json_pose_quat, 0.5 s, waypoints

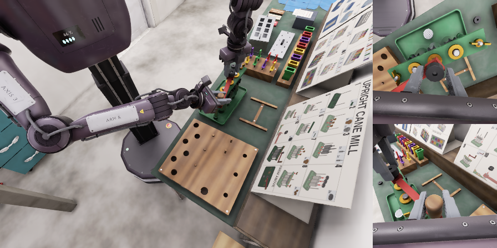R 358 339 206, 12 87 -47, 99 -14 0, 28. L 265 448 208, 0 0 -100, 12 99 0, 42. Base. Camera 680 18 766, -47 20 -86, 53 84 -9
{"right": {"position": [0.358, 0.339, 0.206], "rotation": [0.338, -0.647, -0.563, -0.387], "gripper": 0.028}, "left": {"position": [0.265, 0.448, 0.208], "rotation": [0.002, 0.061, 0.998, 0.001], "gripper": 0.042}, "base": [0.000, 0.000, 0.000]}

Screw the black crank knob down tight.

{"right": {"position": [0.357, 0.340, 0.206]}, "left": {"position": [0.265, 0.447, 0.208], "rotation": [0.001, -0.434, 0.901, 0.000]}}
